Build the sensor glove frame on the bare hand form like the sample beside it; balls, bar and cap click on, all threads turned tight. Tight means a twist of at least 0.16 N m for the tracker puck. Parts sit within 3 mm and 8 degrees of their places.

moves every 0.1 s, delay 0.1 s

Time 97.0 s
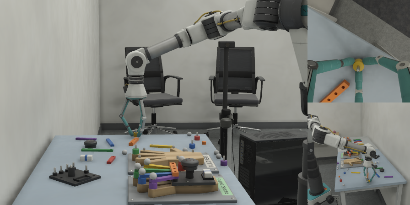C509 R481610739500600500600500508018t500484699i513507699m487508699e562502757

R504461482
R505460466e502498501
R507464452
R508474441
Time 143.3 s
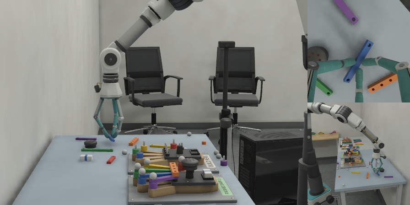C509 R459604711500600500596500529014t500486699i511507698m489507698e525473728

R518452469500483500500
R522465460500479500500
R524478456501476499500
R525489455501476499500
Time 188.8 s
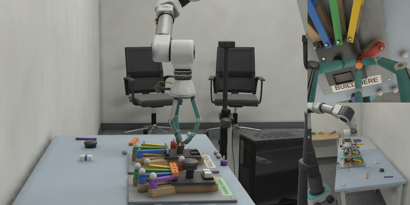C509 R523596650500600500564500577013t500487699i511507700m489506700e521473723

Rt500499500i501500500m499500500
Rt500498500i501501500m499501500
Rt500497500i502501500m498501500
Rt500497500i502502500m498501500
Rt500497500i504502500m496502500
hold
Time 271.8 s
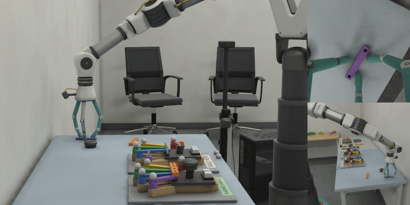C509 R433611727500600500506500600035t500477700i521512700m479512699e503490758

Rt500505500i495497500m504498500
Rm504498500
Rt500503499i496498499m503498499
Rt500505498i494497498m505497498
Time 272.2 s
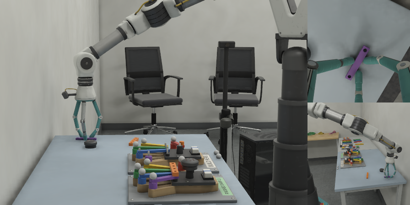C509 R433611727500600500506500600021t500483700i514508700m485509699e503490758

Ri494496498
Rt500505499i496496498
hold
Ri497497499
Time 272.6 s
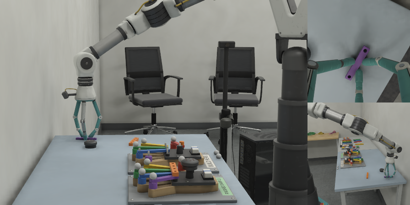C509 R433611727500600500506500600017t500485699i511508699m487508698e503490758

hold
hold
R502490500
R503480499
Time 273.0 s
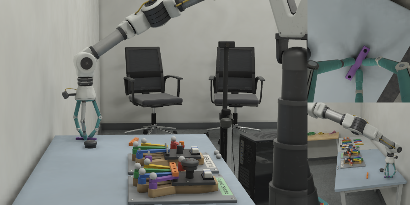C509 R433611727500600500506500600016t500485699i511508699m487509698e503490758

R505464495
R510453488500499500500
R518449476500497500500m502498500
R527454464500494499500i499498499m501498500e497473512
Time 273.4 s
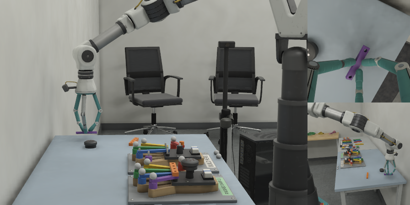C509 R434602725499600500505500600014t500486699i510507699m488508698e502483763

R535465453500493499500t500502500i500498500m500499501
R539476446500492499500t500501500i501499500m499499500
R541486444500491500500
R542493442500491500500i501499500m499499500
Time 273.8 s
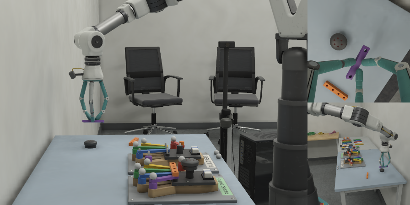C509 R445589709500600500497500600014t500486699i510507699m488508699e501475766

R542497442500491500500t500501500i501499500
R542498441500491499500m499500500
R542499441500491499500i501499500
R542498442500491499500
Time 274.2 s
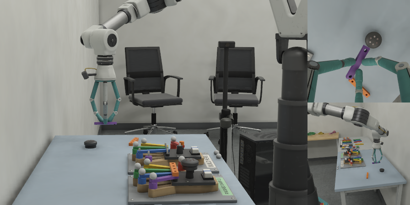C509 R459589690500600500486500599016t500486700i511507699m487508699e499477759

R542498442500491500500
R543498442500491500500t500500499e495508464
R543498442500491500500
R542498442500491500500
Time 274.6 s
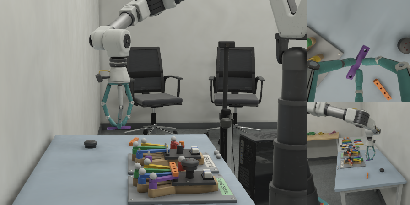C509 R471589673500600500477500597016t500486699i511507699m487508699e498480750

R542499442500491500500t500503500i498498500m502498500
R542499441499491500500t500504500i497498499m503497499
R542499442499491500500i496498499
R542499443500492500500i497498499m502498499
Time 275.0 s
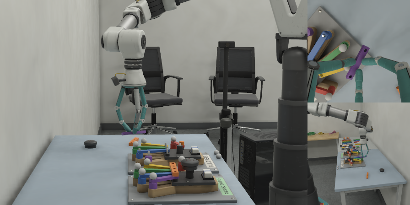C509 R486589651500600500466500594014t500486699i511507699m488508699e497484731

R539500445500492500500t500502499i499498499
R536501450500493500500i500498500m500499500
R529503460499494500500t500501500i501498500
R521504472499495501500m499499500
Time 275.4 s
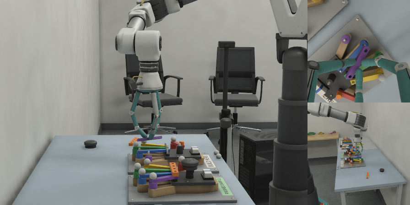C509 R499589633500600500457500590014t500486699i510508699m488508699e500487715

R513503485i501499500
hold
R503500499500500500500m499500500
R501499500
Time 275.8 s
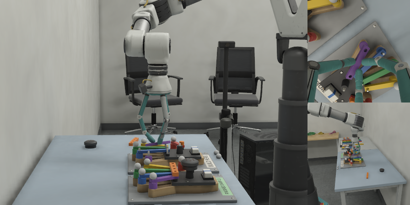C509 R503590627500600500454500589015t500486700i511507699m488508699e501488712

hold
hold
R502498500501500501500
R502499499503500502500
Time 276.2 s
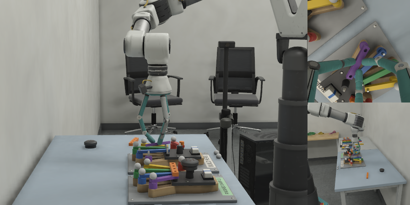C509 R503590627500600500454500589016t500486700i511507699m487508699e501489711

R503499498504500503500i501499500
R503499498505500503500
R502499498505500504500
R502499498505500504500
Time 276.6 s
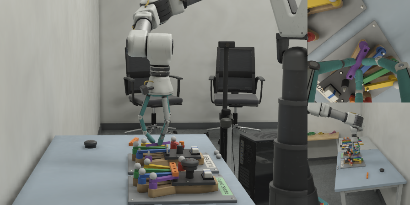C509 R503591627497600504454495589016t500486700i511507699m487508699e502488708

R502499499505500504500
R503499498505500504500
R503499499506500504500
R502499499506501503500
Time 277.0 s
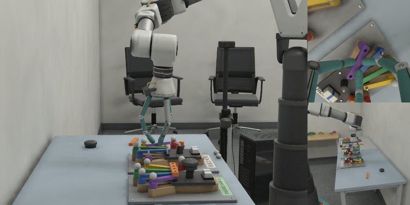C509 R503591627493599510455488588016t500486700i511507699m487508699e504488704

R502499498505501503500
R502499498505500503500
R503499498505500504500
R503499499505500504500
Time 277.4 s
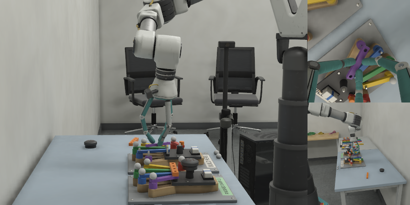C509 R503591626489598517456480587016t500486700i511507699m487508699e506488697

R502499498505500504500
R502499498505500504500
R502500498505500503500
R503500499504500503500
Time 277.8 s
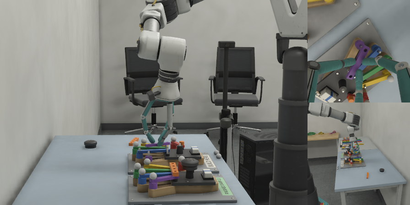C509 R503591626485596523457473586016t500486700i511507699m487508699e508488692

R502499500503500502500
hold
hold
hold
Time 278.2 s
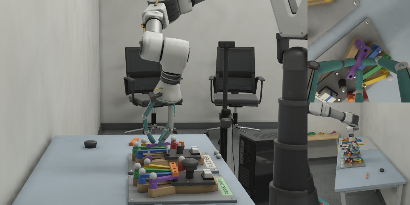C509 R503591626483595525457470585016t500486700i511507699m487508699e509488690

hold
hold
R501500501
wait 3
R501499500
hold
hold
R502500500502501501500
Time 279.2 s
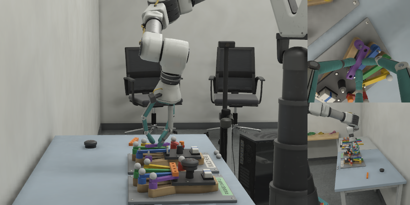C509 R503591626483595525458470585016t500486700i511507699m487508699e509488691

R503501500503502501500
R503505499503502501500
R502508499
R502510500502501500500
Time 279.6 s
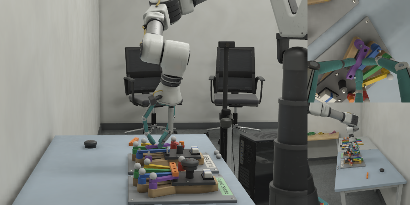C509 R503593626483594528459467585016t500486700i511507699m487508699e511489688

R501508501
R501505500
hold
hold
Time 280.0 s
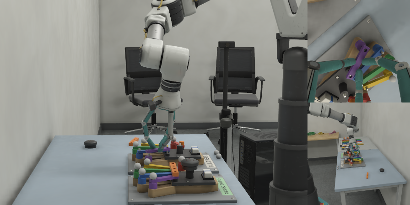C509 R503596626483594530460466585016t500486700i511507699m487508699e513490686

hold
R502501501
R502504501
R502507501
R501507500t500501500
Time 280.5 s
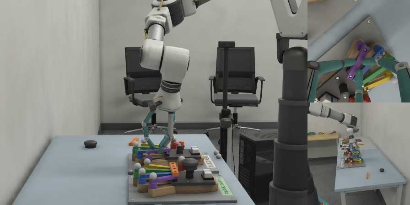C509 R503596626483594530460466585016t500486700i512507699m487509699e513491686

Rt500501500i500499500
R501502500t500499500i501500500m499500500
Rt500498500i501501500m499501500
Rt500497500i502501500m498501500
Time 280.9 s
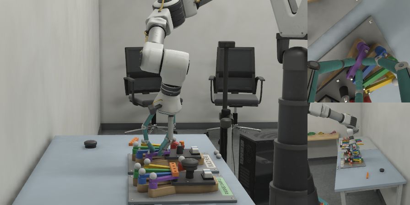C509 R503598626483594530460466585017t500485700i512507699m487509699e514492686

Rt500497500i503502500m497502500
Rt500494500i507503500m494503500
Ri507503500m494503500
Ri504502500m496501500
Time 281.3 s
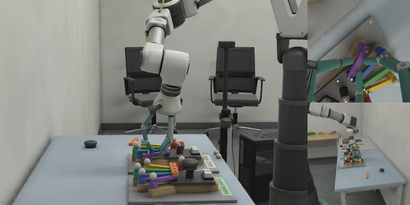C509 R503599626483594530460466585025t500481700i515509699m483511699e514492686

Rm500499500
R501497500
R501491501
R501483503499499500500t500497500i502501501m498501501
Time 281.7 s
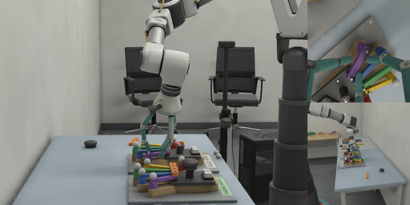C509 R503598626483594530460466585032t500478700i519511699m481511699e513491686

R497477515499496498500
R493474529498492496500i502501500
R488478546498487494500m499501500
R485484557497484493500
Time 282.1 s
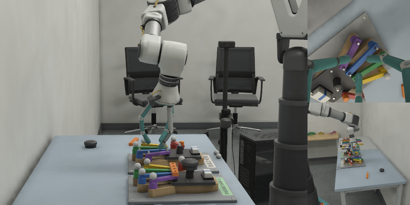C509 R502591632484595527454469583036t500475700i521512700m479512700e509488692

R484492564497482492500i501500500
R484496566497482492500
R484498566497482492500
R484498566497482492500
